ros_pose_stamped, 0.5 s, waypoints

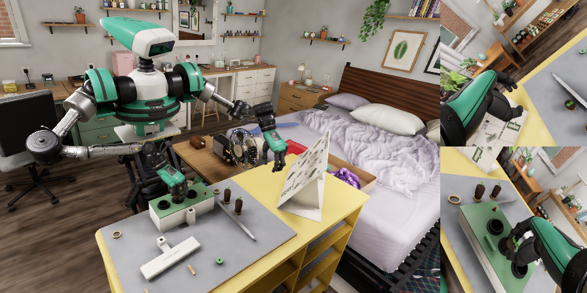R 401 -60 921, 3 2 -100, 87 49 4, 26, tips 15 25 124, 24 65 126, 6 65 125, -10 43 55, -22 42 51. L 579 256 1052, 0 0 -100, -100 9 0, 42, tips 15 -19 124, 24 -76 125, 6 -76 125, -10 -41 66, -21 -39 59. Base. Camera 1116 -424 1583, -69 54 -48, 59 80 6
right_pose: {position: {x: 0.4011, y: -0.0603, z: 0.9206}, orientation: {x: 0.503, y: 0.864, z: 0.018, w: 0.008}}
right_gripper: {position: 0.0255}
right_thumb: {thumb_x: 0.0147, thumb_y: 0.0249, thumb_z: 0.1242}
right_index: {index_x: 0.0240, index_y: 0.0654, index_z: 0.1261}
right_middle: {middle_x: 0.0059, middle_y: 0.0654, middle_z: 0.1253}
right_ring: {ring_x: -0.0099, ring_y: 0.0429, ring_z: 0.0555}
right_little: {little_x: -0.0218, little_y: 0.0416, little_z: 0.0507}
left_pose: {position: {x: 0.5795, y: 0.2560, z: 1.0523}, orientation: {x: -0.676, y: 0.737, z: 0.001, w: 0.001}}
left_gripper: {position: 0.0417}
left_thumb: {thumb_x: 0.0154, thumb_y: -0.0193, thumb_z: 0.1237}
left_index: {index_x: 0.0238, index_y: -0.0758, index_z: 0.1249}
left_middle: {middle_x: 0.0063, middle_y: -0.0762, middle_z: 0.1249}
left_ring: {ring_x: -0.0097, ring_y: -0.0405, ring_z: 0.0656}
left_little: {little_x: -0.0214, little_y: -0.0393, little_z: 0.0592}
base: {forward: 0.0000, left: 0.0000, turn_left: 0.000}

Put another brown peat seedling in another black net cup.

right_pose: {position: {x: 0.4014, y: -0.0607, z: 0.9888}, orientation: {x: 0.503, y: 0.864, z: 0.018, w: 0.008}}
right_gripper: {position: 0.0408}
right_thumb: {thumb_x: 0.0146, thumb_y: 0.0194, thumb_z: 0.1242}
right_index: {index_x: 0.0239, index_y: 0.0746, index_z: 0.1255}
right_middle: {middle_x: 0.0059, middle_y: 0.0749, middle_z: 0.1252}
right_ring: {ring_x: -0.0099, ring_y: 0.0419, ring_z: 0.0585}
right_little: {little_x: -0.0218, little_y: 0.0406, little_z: 0.0537}
left_pose: {position: {x: 0.5059, y: 0.2024, z: 0.9871}, orientation: {x: -0.587, y: 0.809, z: -0.001, w: 0.002}}
left_gripper: {position: 0.0435}
left_thumb: {thumb_x: 0.0154, thumb_y: -0.0173, thumb_z: 0.1247}
left_index: {index_x: 0.0238, index_y: -0.0758, index_z: 0.1259}
left_middle: {middle_x: 0.0063, middle_y: -0.0762, middle_z: 0.1259}
left_ring: {ring_x: -0.0097, ring_y: -0.0405, ring_z: 0.0666}
left_little: {little_x: -0.0214, little_y: -0.0393, little_z: 0.0602}
base: {forward: 0.0000, left: 0.0001, turn_left: 0.000}
